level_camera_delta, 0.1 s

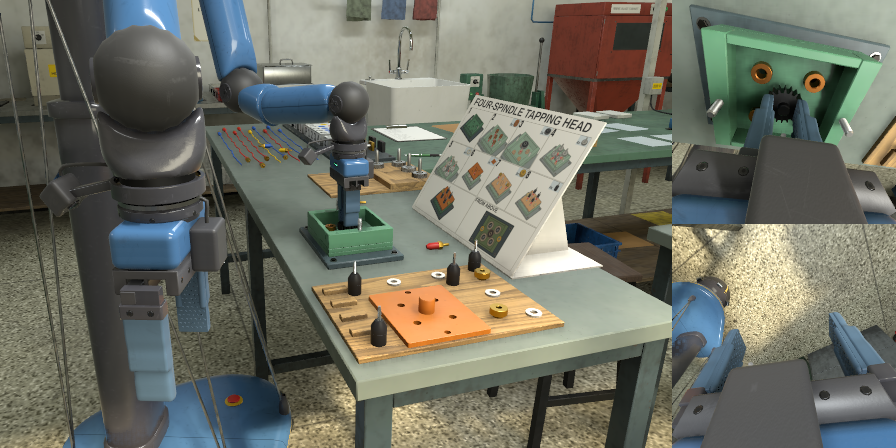R -136 259 421, 0 100 0, -4 0 -100, 94. L 24 355 1056, 0 100 0, 30 0 -96, 26. Base. Camera 415, 0 33 94, 100 0 0

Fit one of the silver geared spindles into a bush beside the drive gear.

L500497501 B500500500
